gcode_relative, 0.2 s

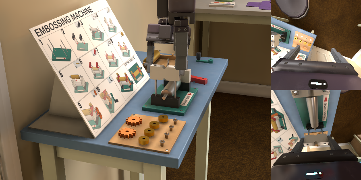R 457 171 116, 9 40 -91, -96 29 3, 79. L 433 421 242, 0 0 -100, 0 100 0, 110. Base. Camera 470 1179 484, 6 -92 -39, -100 -6 -2

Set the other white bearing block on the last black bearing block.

T1 G91 G1 X-1.5 Y1.5 Z-16.7 A-2.0 B-0.8 C0.2 S74.2
T2 G91 G1 X0.1 Y-0.3 Z0.1
